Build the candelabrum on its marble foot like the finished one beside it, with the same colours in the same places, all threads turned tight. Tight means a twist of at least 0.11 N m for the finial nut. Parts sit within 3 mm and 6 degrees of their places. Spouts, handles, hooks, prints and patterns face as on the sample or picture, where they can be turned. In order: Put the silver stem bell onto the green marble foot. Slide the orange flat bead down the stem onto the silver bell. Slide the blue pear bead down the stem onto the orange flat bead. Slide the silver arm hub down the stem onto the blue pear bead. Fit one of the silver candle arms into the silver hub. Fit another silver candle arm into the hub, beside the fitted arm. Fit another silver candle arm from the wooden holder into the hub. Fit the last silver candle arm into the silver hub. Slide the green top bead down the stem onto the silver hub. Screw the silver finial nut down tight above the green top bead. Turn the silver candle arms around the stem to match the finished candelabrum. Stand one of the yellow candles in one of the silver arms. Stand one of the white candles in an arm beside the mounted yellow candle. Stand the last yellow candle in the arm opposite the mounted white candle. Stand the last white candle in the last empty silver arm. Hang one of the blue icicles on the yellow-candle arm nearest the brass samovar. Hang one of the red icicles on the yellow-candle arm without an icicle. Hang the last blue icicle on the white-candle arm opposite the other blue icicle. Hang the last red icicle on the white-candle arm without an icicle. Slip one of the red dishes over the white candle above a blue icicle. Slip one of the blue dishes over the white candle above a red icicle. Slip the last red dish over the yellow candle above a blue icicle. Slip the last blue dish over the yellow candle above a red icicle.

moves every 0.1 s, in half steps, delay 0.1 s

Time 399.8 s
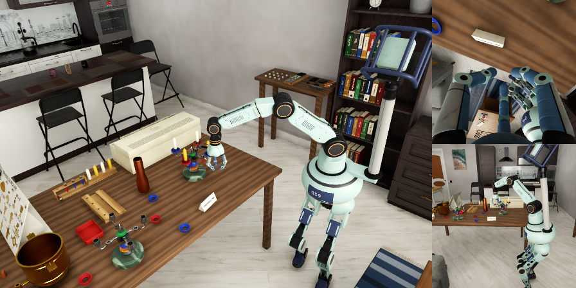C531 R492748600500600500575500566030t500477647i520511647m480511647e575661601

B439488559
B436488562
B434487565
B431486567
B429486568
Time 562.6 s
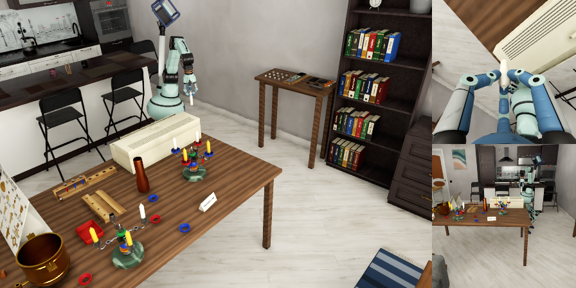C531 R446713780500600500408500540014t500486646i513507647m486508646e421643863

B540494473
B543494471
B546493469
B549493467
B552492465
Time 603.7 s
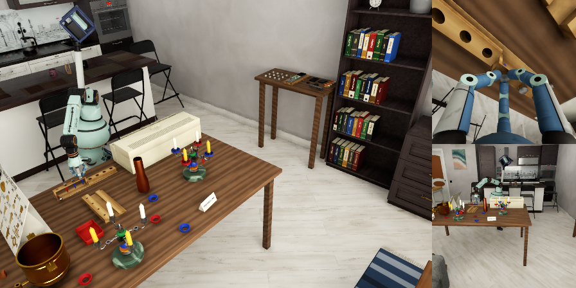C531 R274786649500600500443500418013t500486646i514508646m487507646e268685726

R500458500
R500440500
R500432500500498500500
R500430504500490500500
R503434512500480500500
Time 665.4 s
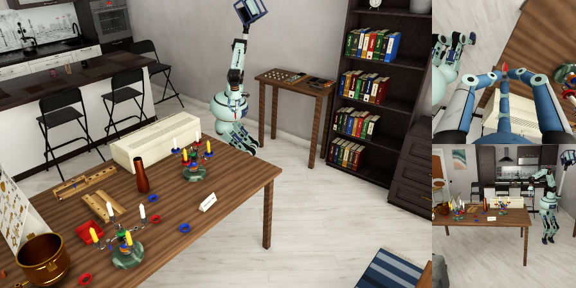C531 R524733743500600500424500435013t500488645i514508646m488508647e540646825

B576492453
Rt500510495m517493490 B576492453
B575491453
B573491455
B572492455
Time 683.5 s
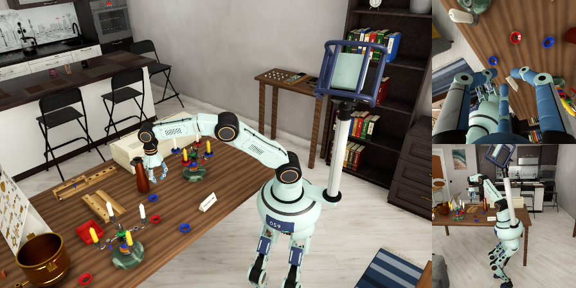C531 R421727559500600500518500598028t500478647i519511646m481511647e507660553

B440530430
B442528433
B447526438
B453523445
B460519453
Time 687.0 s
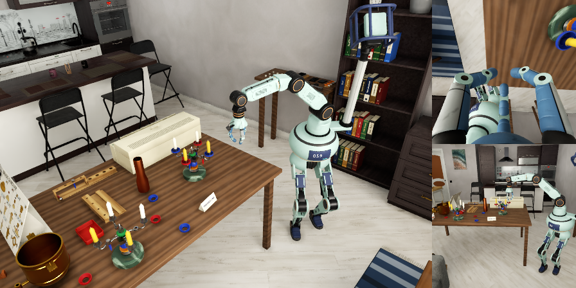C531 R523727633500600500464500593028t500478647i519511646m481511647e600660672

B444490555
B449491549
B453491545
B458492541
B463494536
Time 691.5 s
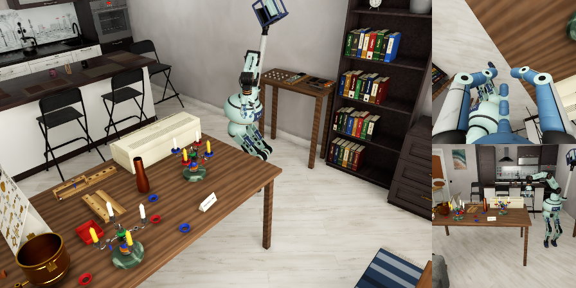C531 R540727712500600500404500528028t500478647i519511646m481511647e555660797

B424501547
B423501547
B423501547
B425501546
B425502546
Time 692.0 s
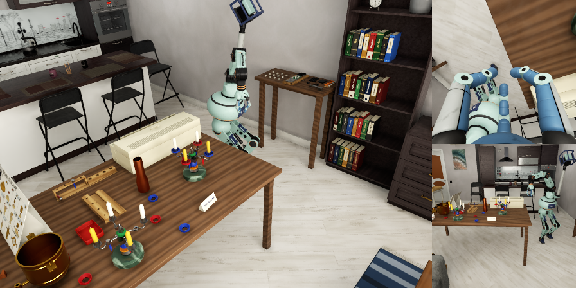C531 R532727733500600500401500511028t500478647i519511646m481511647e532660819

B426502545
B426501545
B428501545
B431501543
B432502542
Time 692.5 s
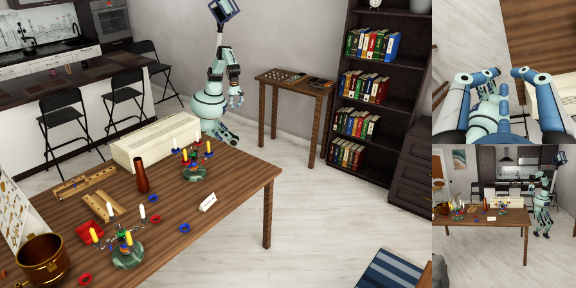C531 R521727752500600500400500494028t500478647i519511646m481511647e506660837

B434502541
B436502540
B437501538
B440501536
B443502535
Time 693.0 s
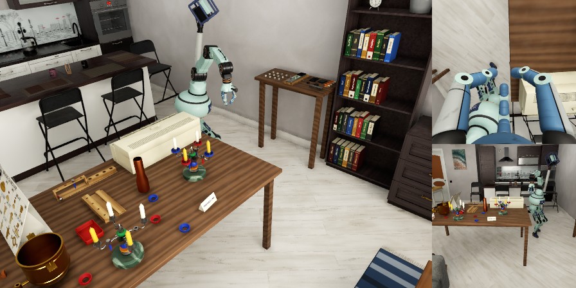C531 R509727766500600500402500479028t500478647i519511646m481511647e481660848

B445502534
B448502532
B452502530
B454501528
B457501526
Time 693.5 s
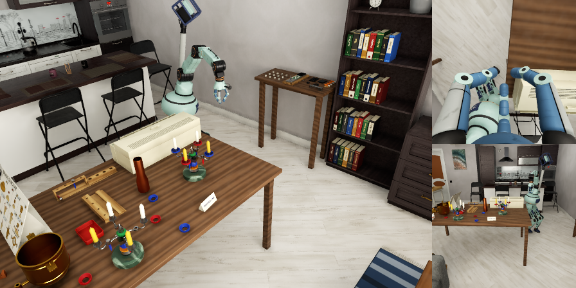C531 R498727777500600500406500467028t500478647i519511646m481511647e460660855

B461502524
B465502522
B468501520
B472501517
B476501515
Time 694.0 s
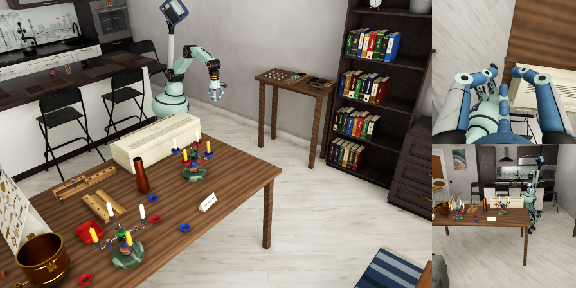C531 R489727784500600500409500458028t500478647i519511646m481511647e444660857

B479501513
B483501510
B487501508
B491501505
B495500503
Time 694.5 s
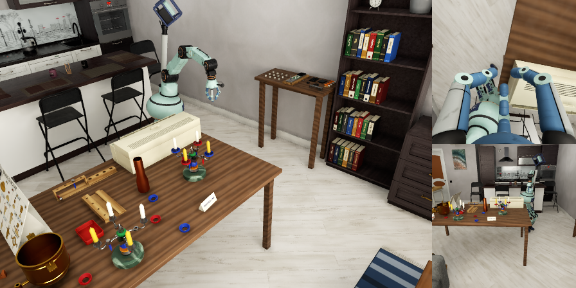C531 R484727786500600500411500454028t500478647i519511646m481511647e436660858

B497499504
B491498512
B480496526
B467494541
B457492553
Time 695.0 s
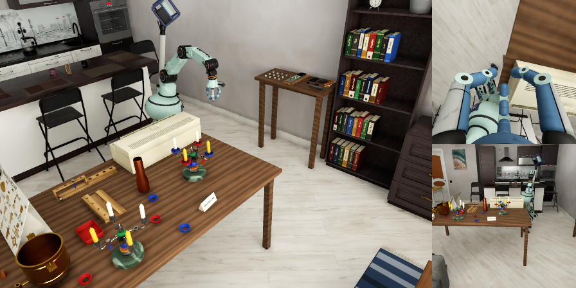C531 R485727789499600500413500451028t500478647i519511646m481511647e434660858

B449489563
B445488568
B442487573
B443486573
B445487570
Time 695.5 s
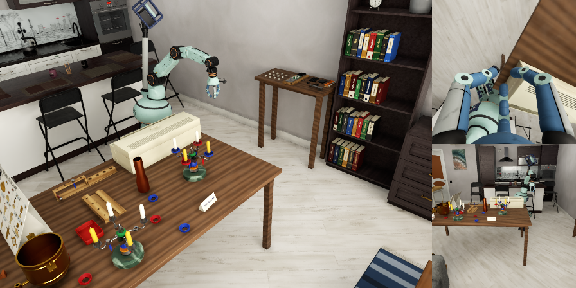C531 R486727801500600500427500432028t500478647i519511646m481511647e420660857

B450489564
B457491555
B466493544
B476495530
B488497515
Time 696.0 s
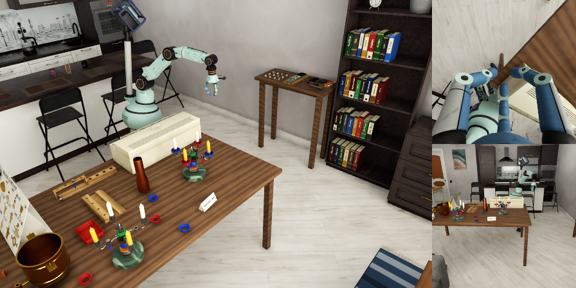C531 R484727813500600500444500417028t500478647i519511646m481511647e408660853

hold
hold
hold
hold
hold
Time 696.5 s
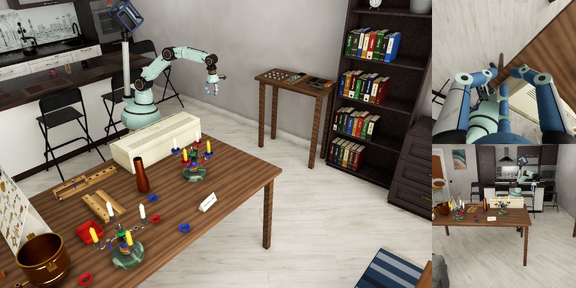C531 R485727814500600500446500416028t500478647i519511646m481511647e407660852

hold
hold
B498499497
B493496490
B485492480
B477487469
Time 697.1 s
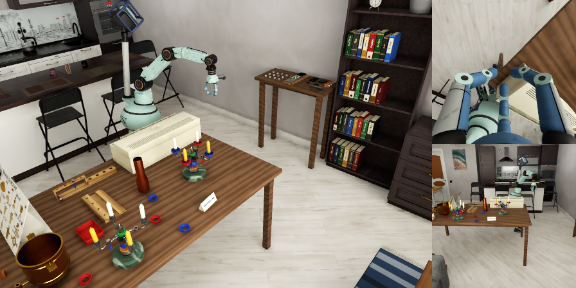C531 R483727812500600500445500416028t500478647i519511646m481511647e406660850

B469483459
B463480451
B457478443
B452476437
B447474431
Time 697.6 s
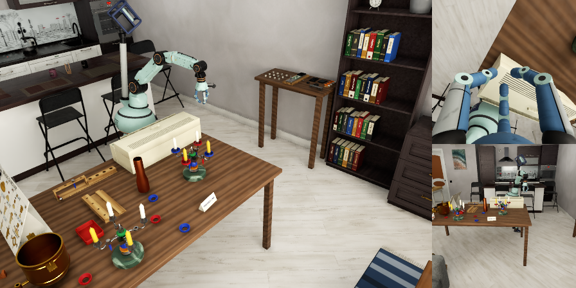C531 R462727772500600500433500426028t500478647i519511646m481511647e392660823

B443472425
B441471423
B440471421
B439471419
B440471420
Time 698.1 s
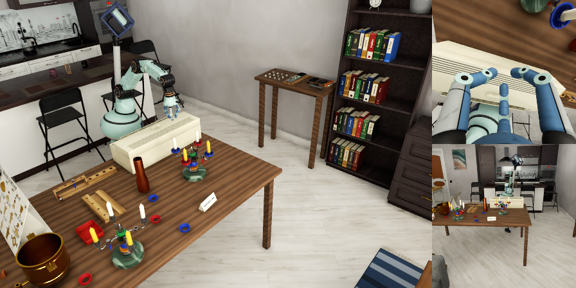C531 R411727714500600500415500448028t500478647i519511646m481511647e358660782

B441471422
B444473427
B447474431
B452476436
B457478443
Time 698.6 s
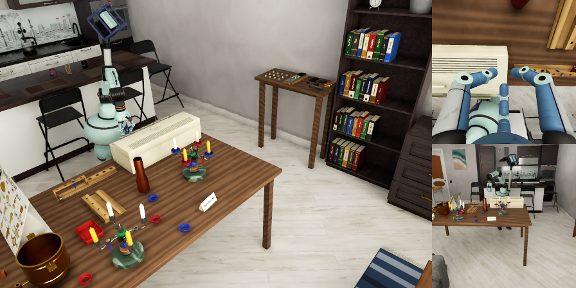C531 R345727673500600500403500474028t500478647i519511646m481511647e313660753

B463481451
B470484460
B478488469
B485491479
B493496490
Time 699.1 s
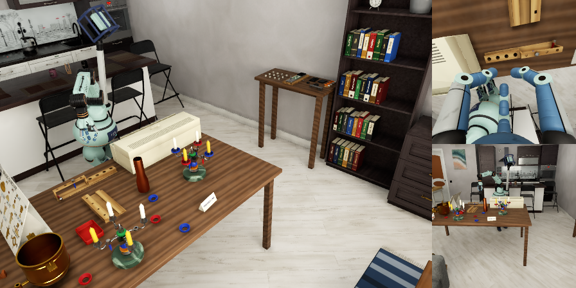C531 R300727657500600500400500491028t500478647i519511646m481511647e283660742

hold
hold
hold
hold
hold
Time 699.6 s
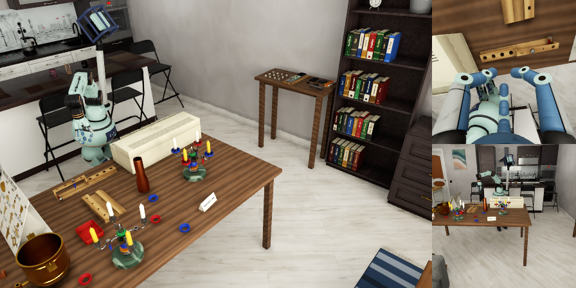C531 R296727656500600500400500493028t500478647i519511646m481511647e280660741

hold
R500502500
R490516495500494500500
R476536489500486500500
R465560482500476500500
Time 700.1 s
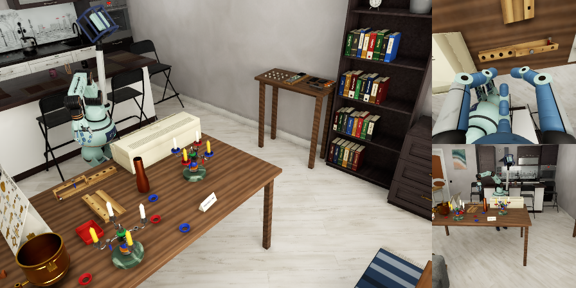C531 R294729655500600500401500490028t500478647i519511646m481511647e279660741

R455576479500470500500
R449584476500468500500
R449584476500466500500
R449586476500466500500
R449586476498466501500
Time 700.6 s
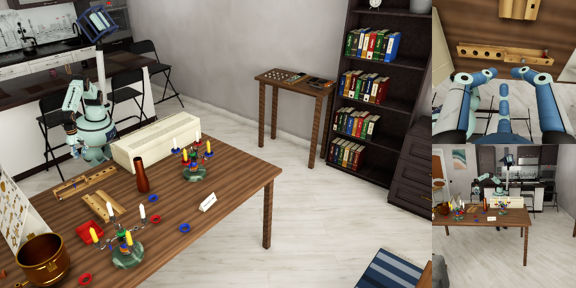C531 R282750649500600501408501462028t500478647i519511646m481511647e275667734

R448586474498466501500
R449584476500466500500
R452580476500470500500
R458572479498472501500
R469554485498478501500
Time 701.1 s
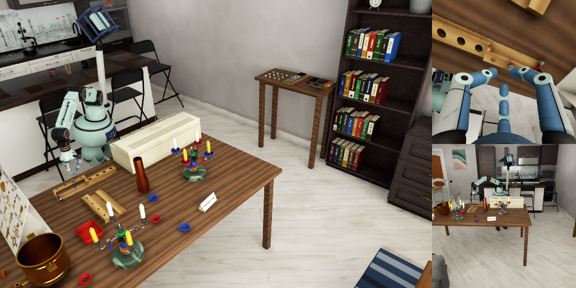C531 R268773642500600501423501436028t500478647i519511646m481511647e269680724

R477536491498486501500
R490516495
R497506499500498500500
R500500500
hold
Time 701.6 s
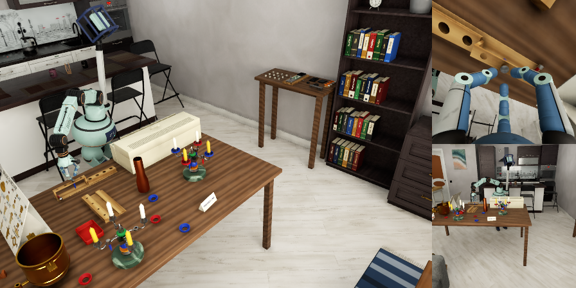C531 R264780640500600500430500429028t500478647i519511646m481511647e266686721

R500502500
R504514500
R508528497
R508530497
R502524499
R500514500
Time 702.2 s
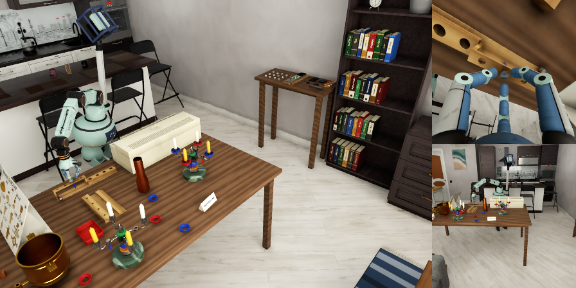C531 R265784640500600500430500429028t500478647i519511646m481511647e267689720

hold
R500500500
Rt500505500i497498500m504497500
hold
Rt500505500i497498500m504497500
Rt500505500i496498500m505498500
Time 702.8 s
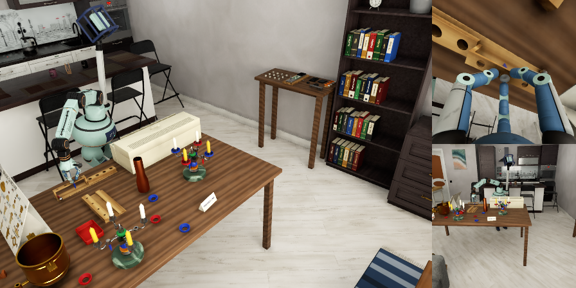C531 R265786640500600500429500429022t500482647i517510646m483509647e267690720

Rt500505500m505498500
Rt500505500i496498500m505498500
Rt500503498i496498498m504497497
Rt500507496i490494495m510494494
Rt500511493i484491490m516490489
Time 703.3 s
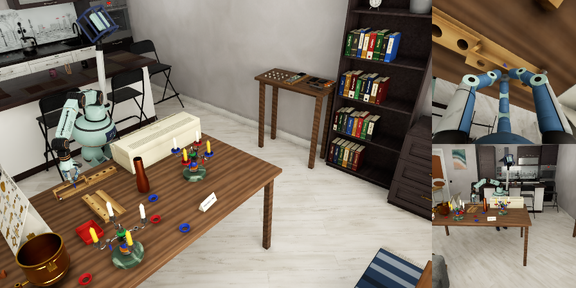C531 R265786640500600500429500429015t500486647i515509647m486508648e267690720

Rt500512493m516491490
hold
Rt500511494
hold
hold
R500478500
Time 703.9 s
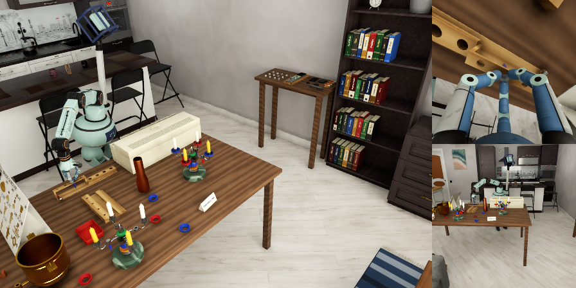C531 R265786640500600500429500429013t500487646i514508646m487507646e267690720

R500456500
R500440500
R500432500
R502422506500494500500
R504414517500486500500
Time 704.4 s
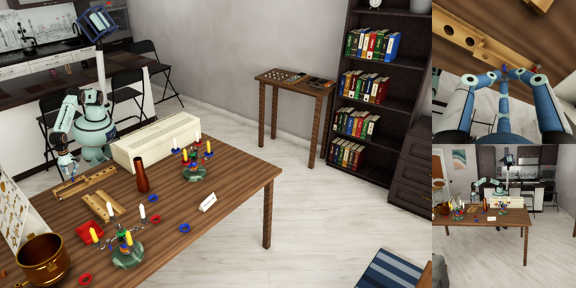C531 R265772640500600500430500429013t500487646i514508646m487507646e266681723

R509412537500480500500
R512412556501476502500
R514414567501474502500
R517416570502474499500
R518416569502476499500
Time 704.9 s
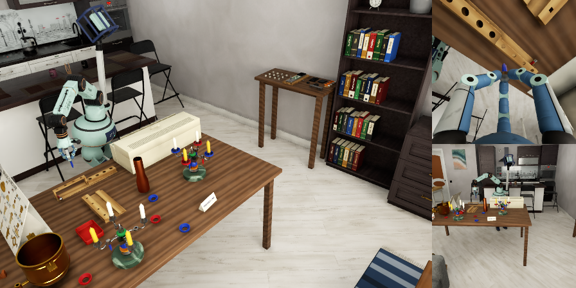C531 R268749653500600499446499416013t500487646i514508646m487507646e269659739

R516418568503476501500
R516420566503476501500
R515428560503478501500
R511444547503482501500
R508464531502488499500
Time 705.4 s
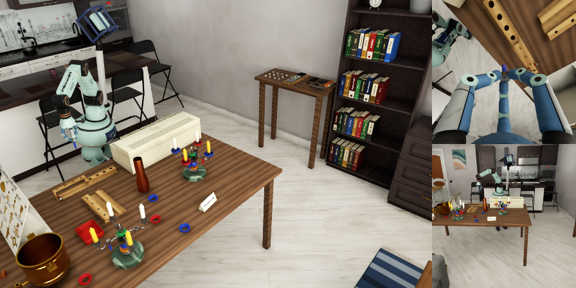C531 R272729669500600499464499407013t500487646i514508646m487507646e272646754

R504484514
hold
R500500500501500502500
Rt500511495i484491491m516493492
hold
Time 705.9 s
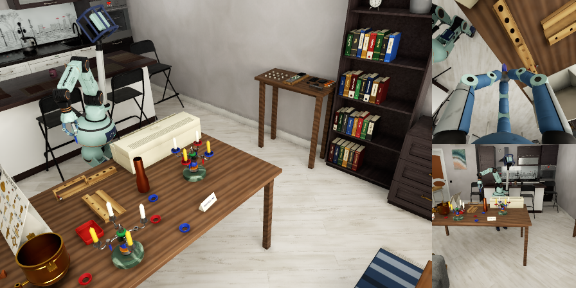C531 R272724674500600500469500405013t500487646i514508646m487507646e272643758

hold
hold
R501500497
hold
hold
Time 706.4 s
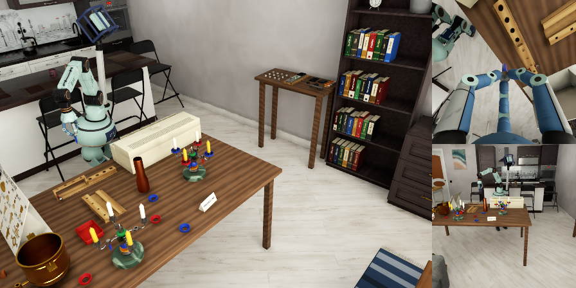C531 R273724673500600500469500405013t500487646i514508646m487507646e272644758

hold
B502501502
B507504509
B514508519
B522512530
B529517540
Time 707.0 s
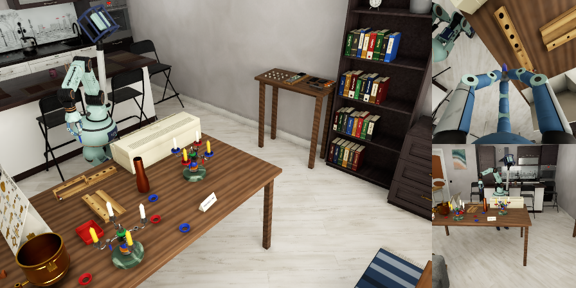C531 R282724675500600500472500404013t500487646i514508646m487507646e276644759

B535521549
B541525557
B545527563
B549530569
B553533574
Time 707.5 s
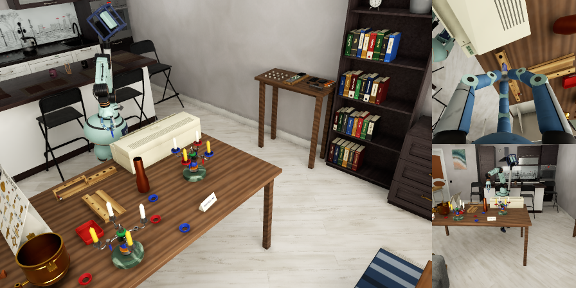C531 R332725689500600500493500400013t500487646i514508646m487507646e307644769

B554535577
B556536580
B556536580
Rm515492491 B556535579
B555534578
